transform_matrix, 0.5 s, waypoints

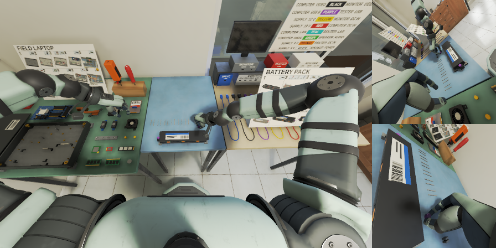R 477 -73 13, 0 0 -100, 75 67 0, 2, tips 13 29 104, 13 50 105, 5 37 58, -8 34 52. L 448 277 165, 0 -1 -100, -34 94 -1, 13, tips 13 -21 105, 12 -57 106, 5 -37 63, -8 -34 55. Base. Head 0 58. Camera 123 1 607, 53 0 -85, 0 -100 0
right matrix: -0.666 0.746 0.004 0.477 0.746 0.666 0.000 -0.073 -0.002 0.003 -1.000 0.013; gripper: 0.002; thumb: 0.013 0.029 0.104; index: 0.013 0.050 0.105; middle: 0.005 0.037 0.058; ring: -0.008 0.034 0.052
left matrix: -0.940 -0.341 -0.002 0.448 -0.341 0.940 -0.008 0.277 0.005 -0.007 -1.000 0.165; gripper: 0.013; thumb: 0.013 -0.021 0.105; index: 0.012 -0.057 0.106; middle: 0.005 -0.037 0.063; ring: -0.008 -0.034 0.055
base: 0.000 0.000 0.000
head: -0.001 1.014

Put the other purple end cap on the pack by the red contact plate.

right matrix: -0.527 0.850 0.002 0.459 0.850 0.527 0.000 -0.083 -0.001 0.002 -1.000 0.047; gripper: 0.000; thumb: 0.013 0.034 0.103; index: 0.014 0.045 0.104; ring: -0.008 0.035 0.051
left thumb: 0.013 -0.022 0.105; index: 0.013 -0.057 0.106; ring: -0.008 -0.034 0.056
